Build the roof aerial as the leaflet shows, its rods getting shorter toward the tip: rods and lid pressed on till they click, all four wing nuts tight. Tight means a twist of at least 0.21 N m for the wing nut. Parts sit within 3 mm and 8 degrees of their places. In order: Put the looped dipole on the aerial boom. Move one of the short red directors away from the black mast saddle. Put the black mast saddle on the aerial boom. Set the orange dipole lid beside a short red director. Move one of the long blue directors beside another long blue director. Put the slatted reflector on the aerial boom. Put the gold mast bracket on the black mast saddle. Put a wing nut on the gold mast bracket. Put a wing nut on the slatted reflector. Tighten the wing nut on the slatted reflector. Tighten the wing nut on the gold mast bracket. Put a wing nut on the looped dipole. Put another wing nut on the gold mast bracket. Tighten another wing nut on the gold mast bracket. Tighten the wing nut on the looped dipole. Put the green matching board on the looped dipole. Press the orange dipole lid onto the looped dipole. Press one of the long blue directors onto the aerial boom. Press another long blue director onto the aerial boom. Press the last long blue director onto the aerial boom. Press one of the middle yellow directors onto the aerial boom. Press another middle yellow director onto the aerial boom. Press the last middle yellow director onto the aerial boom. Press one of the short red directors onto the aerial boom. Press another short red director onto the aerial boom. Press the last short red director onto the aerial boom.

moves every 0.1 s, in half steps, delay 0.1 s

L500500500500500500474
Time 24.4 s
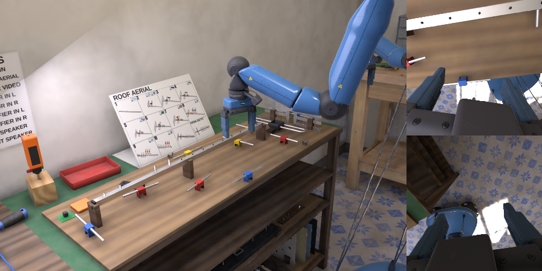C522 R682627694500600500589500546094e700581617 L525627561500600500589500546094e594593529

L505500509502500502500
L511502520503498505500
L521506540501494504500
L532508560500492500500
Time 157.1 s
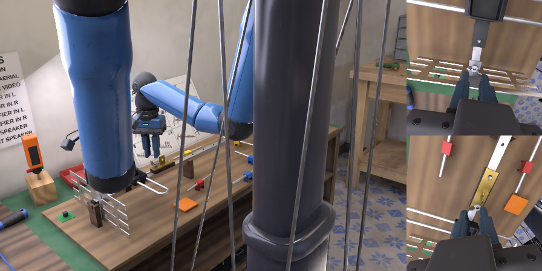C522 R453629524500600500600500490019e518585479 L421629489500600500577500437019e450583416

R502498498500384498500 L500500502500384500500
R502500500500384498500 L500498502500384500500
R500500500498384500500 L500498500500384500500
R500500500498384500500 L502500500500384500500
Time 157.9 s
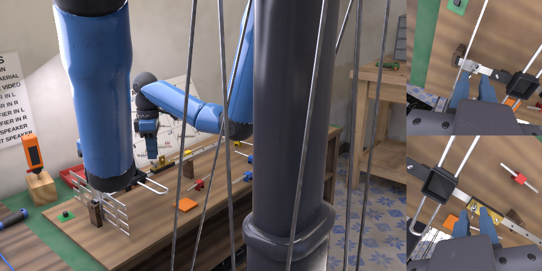C522 R454628524500600500489500599019e518585479 L421629490500600499546501589019e450583416

R502500498500384500500 L500498500502384500500
R502500498500384498500 L500498500502384500500
R500500500500384500500 L500500500500384500500
R500500500500384500500 L500500500500384500500
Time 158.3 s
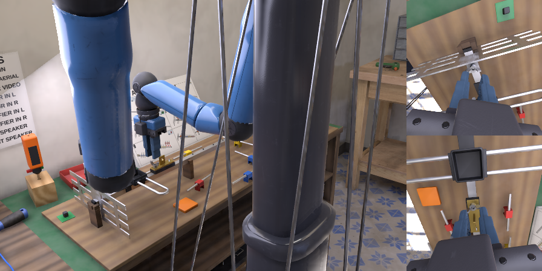C522 R454628524501600500416500554019e518585479 L421629490500600500460500591019e450583416

R502500498500384500500 L500500500500384500500
R502498498500384500500 L500500500500384500500
R502498500500384500500 L500500500500384500500
R500500500500398500500 L500498500500398500500
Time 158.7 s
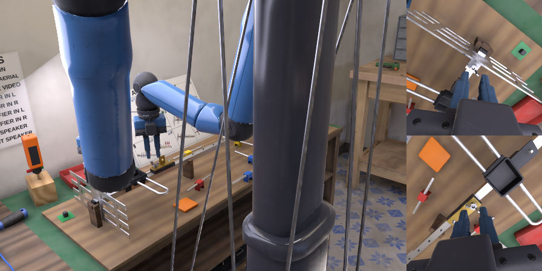C522 R454628524500600500405500468019e518585479 L421629490500600500404500526019e450583416

R500500498500426500500 L500498500500426500500
R500500498500456500500 L500504500502456500500
R500500500500482500500 L500516500502482500500
R500506500 L500524498500496500500
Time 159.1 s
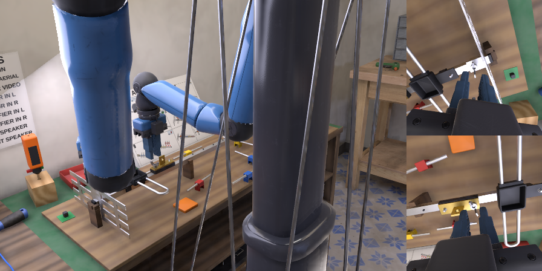C522 R454629523500600500431500427019e519585479 L421630490500600500402500478019e450583416

R502518500 L500528498
R502528500 L500528500
R500528500 L500524500
R500520500 L500518500
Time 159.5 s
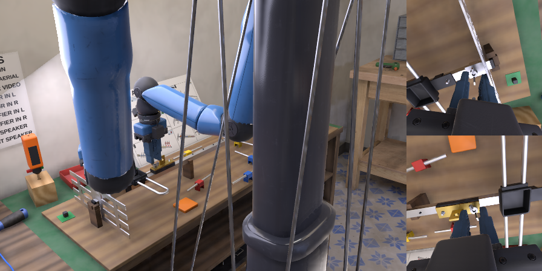C522 R454633523500600500431500427019e519585478 L421636490500600500403500477019e450583416

hold
hold
hold
hold
R502498498500500500488 L503500496500500500488
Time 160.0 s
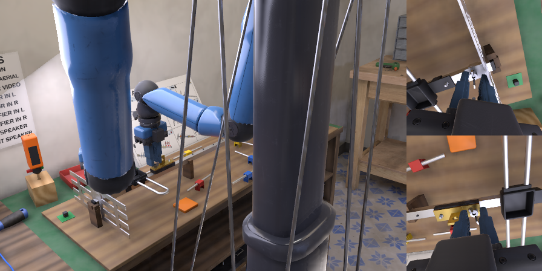C522 R454635523500600500431500427019e519586478 L421638490500600500403500477019e450583415

R502498498500502500500 L503500494500502500500
R502500498500516500500 L503498496500518500500
R502500500500538500500 L500498498500538500500
R500500500500568500497 L500500500500568500500
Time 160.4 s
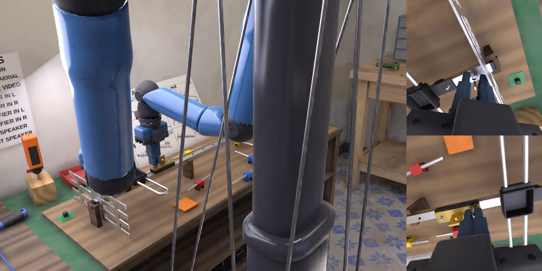C522 R455635523500600500425500434005e520586478 L422637489500600500401500487009e451583415

R500500500500596500500 L500500500500594500497
R500500500500606500504 L500500500500606500500
R500500500500608500500 L500500500500608500504
R500500500500608500500 L500500500500608500500
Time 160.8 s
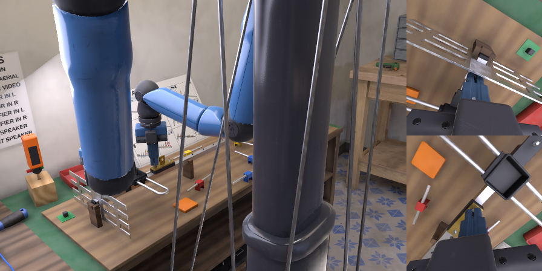C522 R455635523500600500400500500002e520586478 L421638489500600500417500555002e451583415

R500500500500608500500 L500500500500610500500
R500500500500610500500 L500500500500610500500
R500500500500610500500 L500500498500608500500
R500500500500608500500 L502500498500608500500
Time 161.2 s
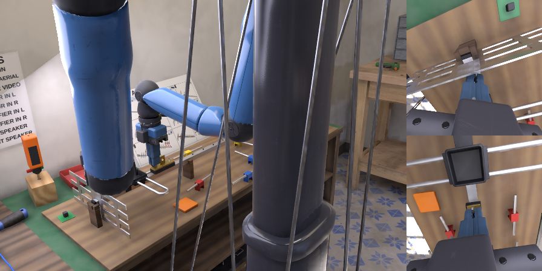C522 R455635523500600500433500574003e520586478 L421638489500600500485500599004e451583415

R500500500500608500500 L502500498500610500500
R500500500500608500500 L500500498500608500500
R500500500500608500500 L500500498500608500500
R500500500500610498500 L500500498500608500500
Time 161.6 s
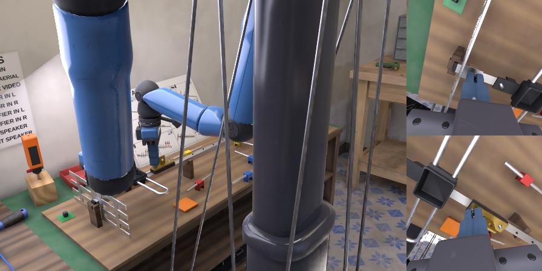C522 R455635523500600500509500600003e520586478 L422638489500600500563499578004e451583415

R500500500500608498500 L500500498500608500500
R500500500502608500500 L498500500500610502500
R500500500502608500500 L498500500500608502500
R500500500500610500500 L500500500500608500500
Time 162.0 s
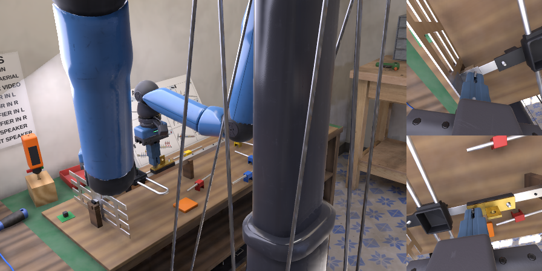C522 R455635523500600500580499561003e519586478 L422638489500600500600500506003e451583414

R500500500500610500500 L500500500500610500500
R500500500500608500500 L500500500500610500500
R500500500502608500500 L500500500500608500500
R500500500502608500500 L500500500500608500500
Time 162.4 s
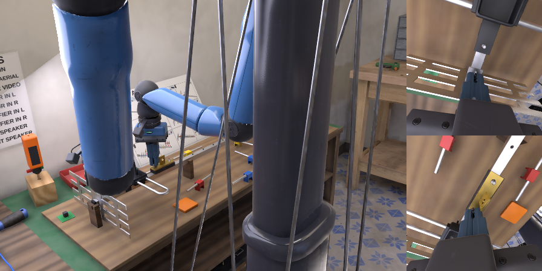C522 R455635523501600500598499482003e519586478 L421638489500600500572500430004e451583415

R500500500500608500500 L500500498500608502500
R498500498500608502500 L500500498500608502500
R496500497502608500500 L500500498500608500500
R494500499502610500500 L502500498500608500500
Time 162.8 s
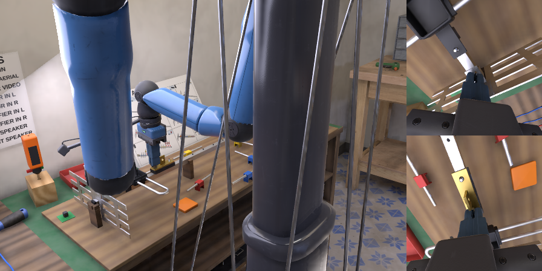C522 R455635523500600500553500415003e519586478 L421638489500600500497500400004e451583415

R491500503500610500500 L500500498500610500500
R493498505500608500500 L500500500500610500500
R495498507502600500500 L500500500500600500500
R497500506502562500500 L500500500500562500500
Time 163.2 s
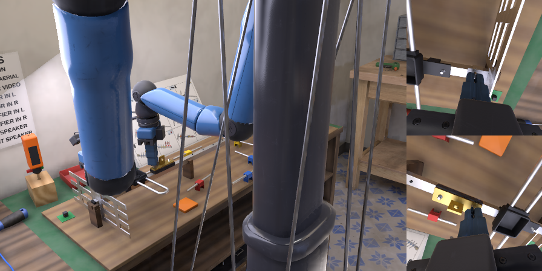C522 R453635524501600500474500404003e518585479 L422638489500600500424500435004e451583415

hold
R500500500500504500500
hold
hold
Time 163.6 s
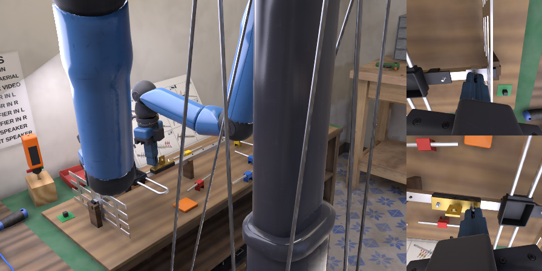C522 R453635524501600500456500410003e518585479 L422638489500600500414500449003e451583415

R500500500500498500515 L500500500500500500516
hold
hold
hold
hold
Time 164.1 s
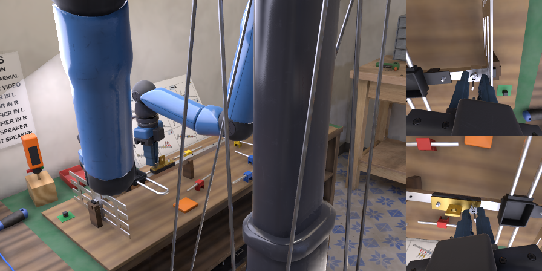C522 R453635524501600500457500410017e518585479 L422638489500600500414500449019e451583415

hold
R502496502 L500494500
R502476502 L500466500
R500456500500492500500 L500440500500492500500
R500466500500452500500 L500454500500452500500
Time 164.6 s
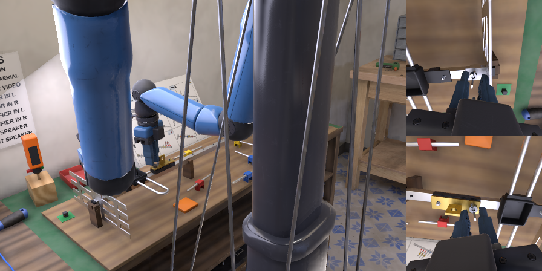C522 R453633524501600500457500410018e518585479 L421635489500600500414500449019e451583415

R502488498500408500500 L502484500498408500500
R502498498500388500500 L500500500498386500500
R500500500500384500500 L500502500500384500500
R500500500500384500500 L500500500500384500500
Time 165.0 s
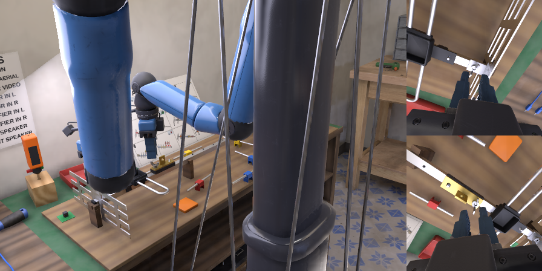C522 R453629524500600500514500401018e517585479 L422629489500600500457500410019e450583416

R500500498498384500500 L500500500500384500500
R502500498498384500500 L500500500500384500500
R502500500500384500500 L500500500500384500500
R500500500500384500500 L500500500500384500500
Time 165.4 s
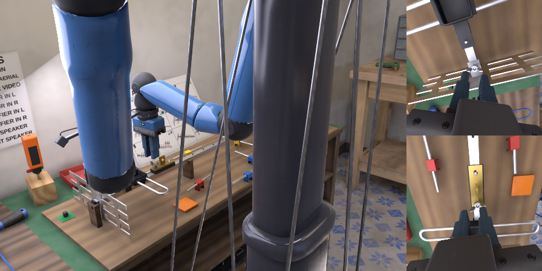C522 R453629524500600500586500449018e517585479 L421629489500600500543500410019e450583416

R500500498500384500500 L500500500500384500500
R500500498500384500500 L500500500500384500500
R502500498500384500500 L500498500500384500500
R502500500498384498500 L502498500500384500500
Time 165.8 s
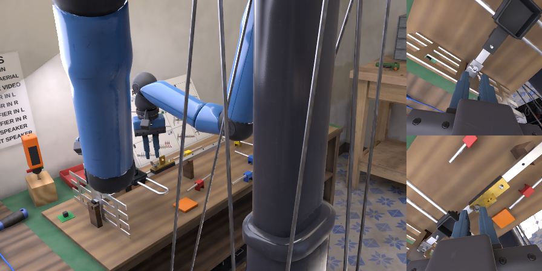C522 R453629524500600500594500534018e518585479 L421629489500600500597500477019e450583416

R502500500498384498500 L502500500500384500500
R500498500500384500500 L500500500500384500500
R500498498500384500500 L500500500500384500500
R500500498500384500500 L500498500500384500500
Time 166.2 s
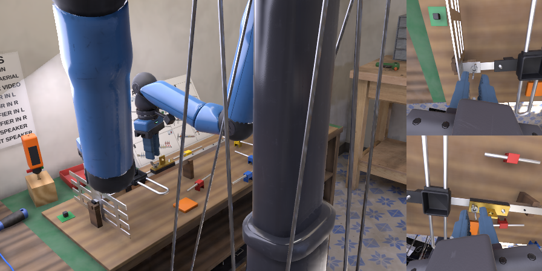C522 R453629524500600500533500595018e518585479 L422629489500600500579500561019e450583416

R502500500500384500500 L500498500500384500500
R502500500500384500500 L500500500500384500500
R502500498500384500500 L500500500500384500500
R500500498498384500500 L500500502502384500500
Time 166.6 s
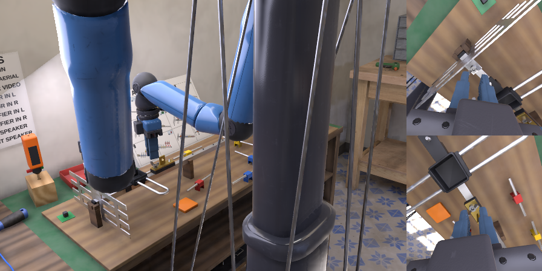C522 R454629524500600500447500585018e518585479 L421629489500600499502501600019e450583416

R500498500498384500500 L500500500502384500500
R502498500500384500500 L500500500500384500500
R502500498500384500500 L500498500500384500500
R500500498500384500500 L500498500500384500500
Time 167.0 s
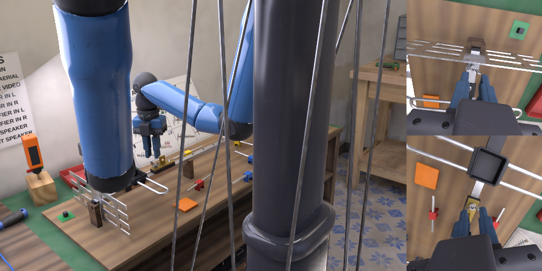C522 R454629524500600500401500512018e518585479 L421629490500600500424500565019e450583416

R500500500500388500500 L500500500500390500500
R500500500500412500500 L500500500500412500500
R502500498500440500500 L500502500500440500500
R502498498500470500500 L500510500500470500500
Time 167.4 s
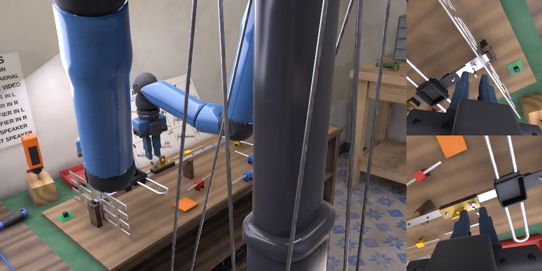C522 R454629524501600500422501437018e518585479 L421629490500600500400500491019e450583416

R500500500500490500500 L500520498
R500512500 L500526498
R500526500 L500528500500500500500
R502528500 L500526500
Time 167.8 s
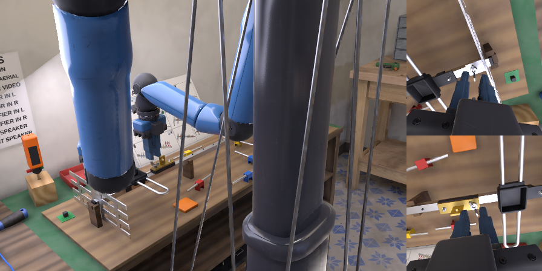C522 R454630523501600500432501427018e518585479 L421633489500600500403500478019e450583416

R500524500 L500522500
R500514500 L500512500
hold
hold
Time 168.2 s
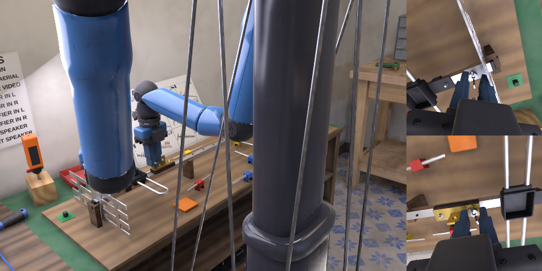C522 R454635524501600500432501427018e519586478 L421638490500600500403500477019e450583415

R502498498500500502488 L503500496500500500488
R503498496500504502500 L503500494502504500500
R502500498500518500500 L503498496502518500500
R500500500500538500500 L500498498500536500500
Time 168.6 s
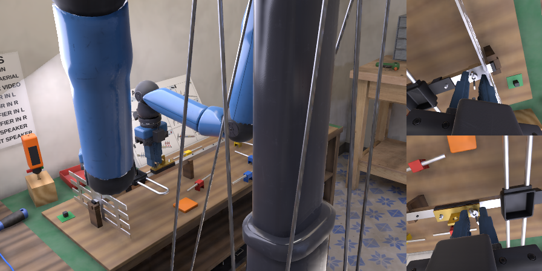C522 R455635523500600500431500428018e520586478 L422638489500600500402500479019e451583415

R500500500500568500500 L498500500500568500500
R500500500500594500500 L498500500500596500497
R500500500500606500500 L500500500500606500500
R500500500500610500500 L500500500500608502504
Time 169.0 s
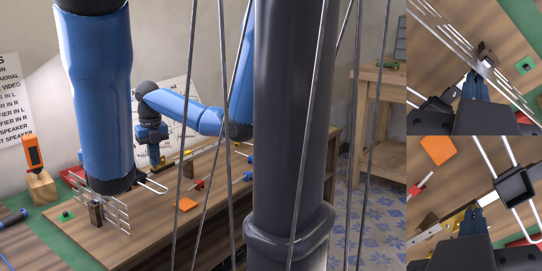C522 R455635523500600500405500469003e520586478 L422638489500600500404500527003e451583414

R500500500500610500500 L500500500500608502500
R500500500500608500500 L500500500500608500500
R500500500500608500500 L500500500498608500500
R500500500500608500500 L500500500500608502500
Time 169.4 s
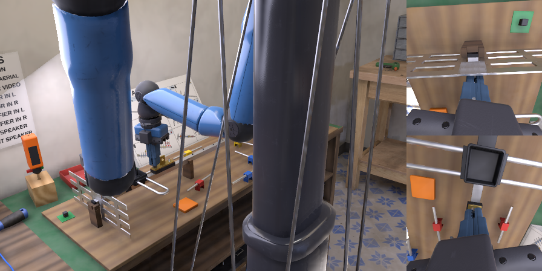C522 R455635523500600500413500550003e520586478 L421638489500600501455500589004e451583414

R500500500500608500500 L500500498500610500500
R500500500500608500500 L500500498500608500500
R500500500500610500500 L500500498500608500500
R500500500500610500500 L500500498500610502500
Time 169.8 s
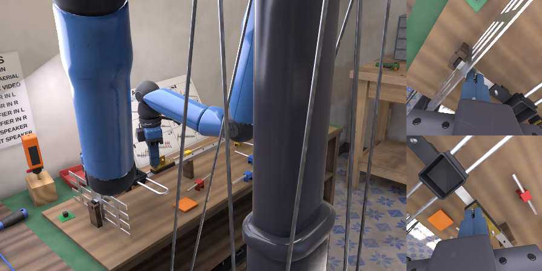C522 R455635523500600500478500597003e520586478 L421638489500600501536499593004e451583414

R500500500500608500500 L500500498498610502500
R500500500500608500500 L500500498498608500500
R500500500500608500500 L498500500500608500500
R500500500500608500500 L498500500500608500500
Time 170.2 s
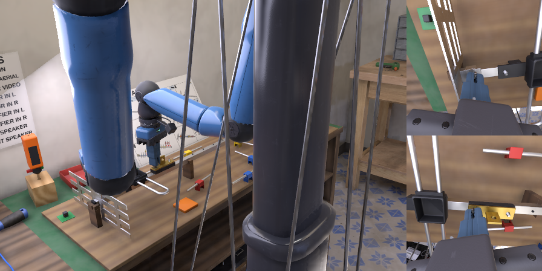C522 R455635523500600500557500582003e520586478 L422638489500600500593500536004e451583415

R500500500500608500500 L498500500500608502500
R500500500500608500500 L500500500500608502500
R500500500500608500500 L500500500500608500500
R500500500500610500500 L500500500500610500500
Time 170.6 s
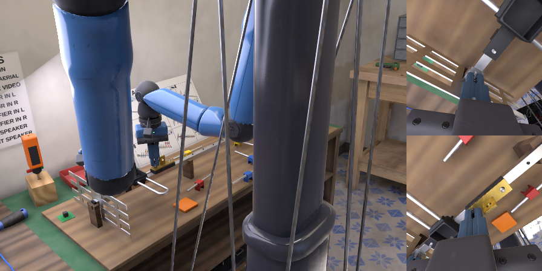C522 R455635523500600500599500513003e520586478 L422638489500600500590500456004e451583415

R500500500500610500500 L500500500500610500500
R500500500500608500500 L500500500500608500500
R498500500500608500500 L500500500500608500500
R496500499500610500500 L500500498500608500500
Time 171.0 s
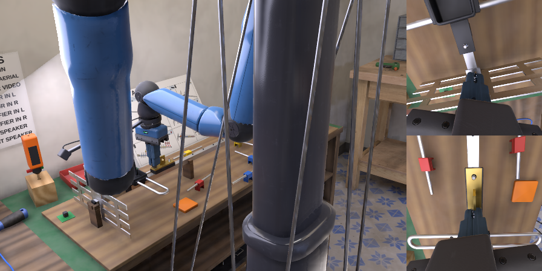C522 R455635523500600500576500435003e520586478 L422638489500600500527500404004e451583415

R494500499500608500500 L500500498500608500500
R491500503500608500500 L500500498502608500500
R493498505500610500500 L500500500502610500500
R495498505502602500500 L500500500500602500500
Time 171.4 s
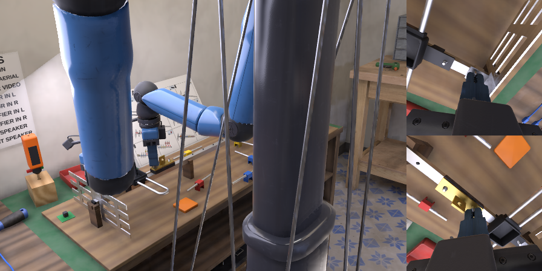C522 R454635523500600500504500400003e519585478 L422638489500600500448500415004e451583414

R497500506502562500500 L500500500500562500500
L500500500500522500500
R500500500500504500500
hold
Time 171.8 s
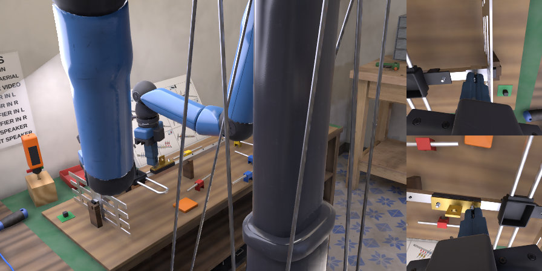C522 R453635524500600500456500410003e518585479 L422638489500600500413501450004e451583415

hold
R500500500500498500516 L500500500500500500516
hold
hold
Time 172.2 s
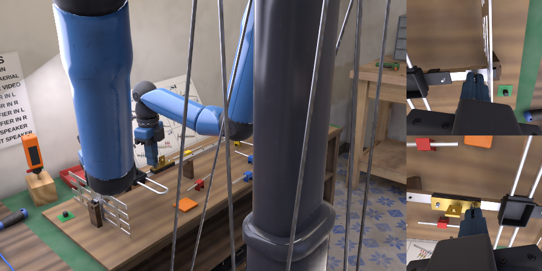C522 R453635524500600500456500410003e518585479 L422638489500600500413500450003e451583415

hold
hold
hold
R500496500 L500494500
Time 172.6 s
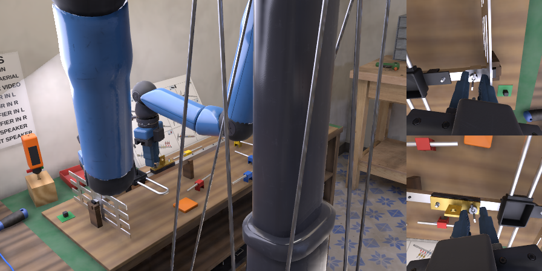C522 R453635524500600500456500410019e518585479 L422638489500600500413500450019e451583415

R500474500 L500464500
R502456500500492500500 L500440500500490500500
R502468500500452500500 L500456500500450500500
R502490500500408500500 L500486498500408500500
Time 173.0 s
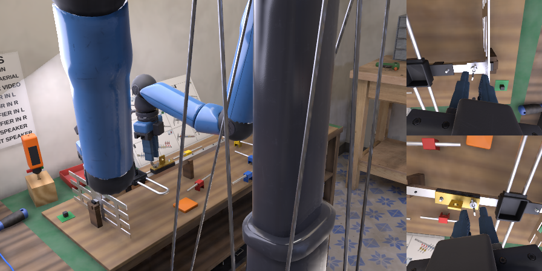C522 R453629524500600500463500407019e518585479 L421630489500600501418501443019e450583415

R500498500500388500500 L500498500498388500500
R500500500500384500500 L500500500498384500500
R500500500500384500500 L500500500500384500500
R502500498500384500500 L502500500500384500500
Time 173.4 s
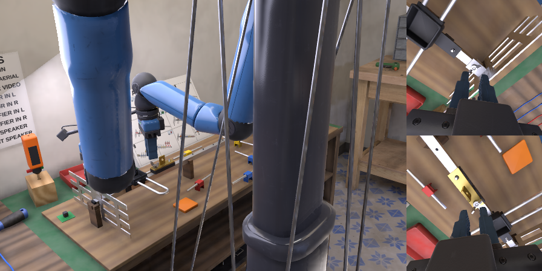C522 R453629524500600500545500411019e518585479 L421629489500600500488500401019e450583416

R502500498500384500500 L502500500500384500500
R502500498500384500500 L500500500500384500500
R500500498500384500500 L500500500500384500500
R500500500500384500500 L500500500500384500500
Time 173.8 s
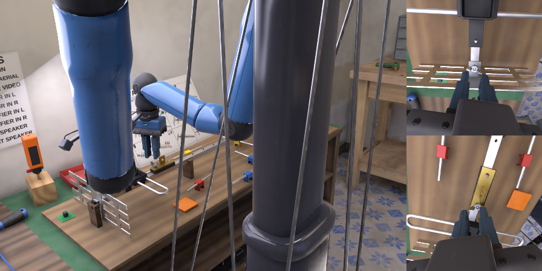C522 R453629524500600500598500479019e518585479 L421629489500600500570500429019e450583415

R500500500500384498500 L500500500500384498500
R502498498500384498500 L500500500500384498500
R502498498500384500500 L500498500500384500500
R502500500500384500500 L500498500500384500500
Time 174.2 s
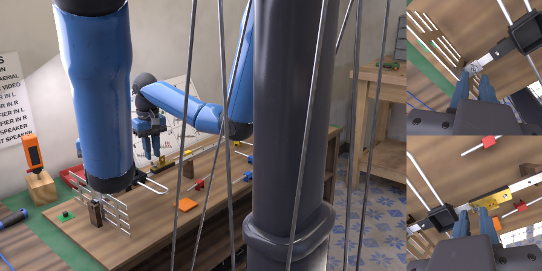C522 R453629524500600500578500563019e518585479 L421630489500600500600500509019e450583415

R500500500500384500500 L500500500500384500500
R500500498500384500500 L500500500500384500500
R500500498500382500500 L500500500500384500500
R502500498500382498500 L500500500500384498500
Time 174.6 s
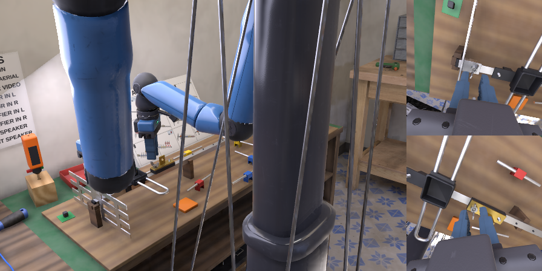C522 R454629524500600500500500600019e518585479 L421629489500600500555500583019e450583416

R502500500500384498500 L500500500500384498500
R500498500500384500500 L500498500500384500500
R500498500500384500500 L500498500500384500500
R502500498500384500500 L502500500500384500500
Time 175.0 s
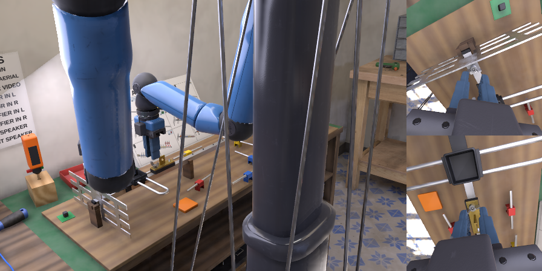C522 R454629524500600500422500562019e518585479 L421629489500600500470500595019e450583416

R502500498500384500500 L502500500500384500500
R502500498500384500500 L500500500500384500500
R500500500500384500500 L500498500500384500500
R500500500500388500500 L500500500500388500500
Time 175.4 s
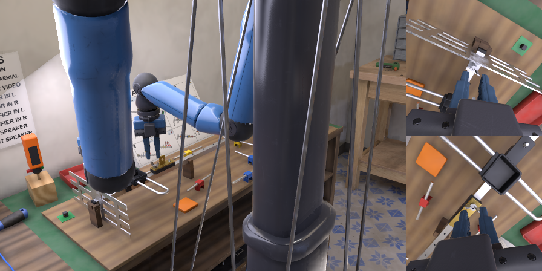C522 R454629523500600500402500479019e518585479 L421629489500600500407500537019e450583416

R500498500500412500500 L500500502500412500500
R502498498500442500500 L500502500500440500500
R502500498500470500500 L500510500500470500500
R500502500 L500520498
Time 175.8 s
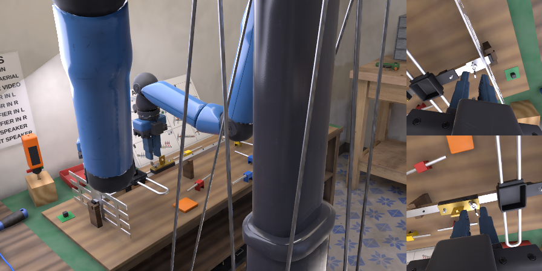C522 R454629523500600500430500428019e518585479 L421630490500600500402500479019e450583416

R500512500 L500524500
R500524500 L500528500
R502528500 L500526500
R500524500 L500522498
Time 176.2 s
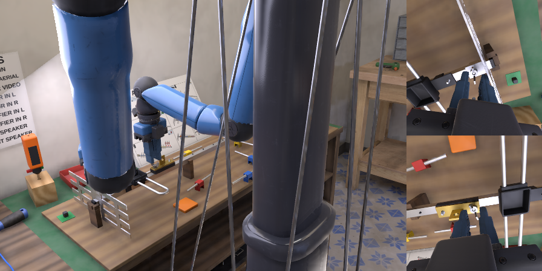C522 R454633523500600500431500427019e519585478 L421636490500600500402500478019e450583416

R500514500 L500512500
hold
hold
R502498498500500500488 L500498498502500500488
R502498498500502500500 L501498496502502500500
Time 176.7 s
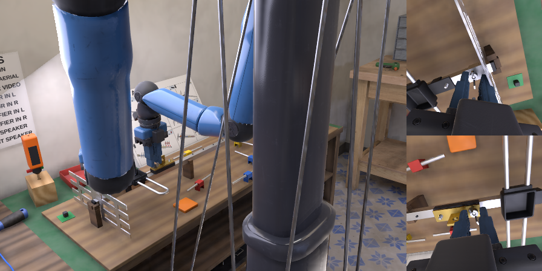C522 R454635523500600500431500427019e519586478 L421638489500600500402500478019e450583415

R500498498500518500500 L501498496500516500500
R500498500500538500500 L500500498500538500500
R500500500500568500497 L500500500500568502500
R500500500500594500500 L500500500500594502497
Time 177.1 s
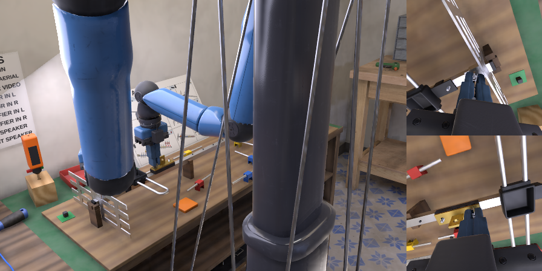C522 R454635523500600500422500438005e520586478 L422638489500600501400500492005e451583414

R500500500500606500504 L500500500500606500500
R500500500500608500500 L500500500500608500504
R500500500500610500500 L500500500500610500500
R500500500500608500500 L500500500500608500500
